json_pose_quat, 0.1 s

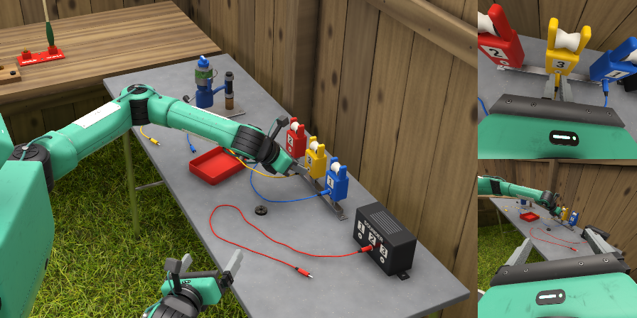R 536 -37 210, 31 95 -7, 89 -26 37, 110. L 741 469 77, 69 34 -64, 46 -89 1, 10. Base. Camera 633 -1029 1153, -3 82 -57, 100 4 0
{"right": {"position": [0.536, -0.037, 0.210], "rotation": [0.289, -0.499, -0.536, -0.617], "gripper": 0.110}, "left": {"position": [0.741, 0.469, 0.077], "rotation": [0.094, -0.879, -0.215, -0.415], "gripper": 0.010}, "base": [0.000, 0.000, 0.000]}

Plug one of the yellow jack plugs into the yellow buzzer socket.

{"left": {"position": [0.754, 0.475, 0.077], "rotation": [0.094, -0.878, -0.215, -0.418], "gripper": 0.000}}
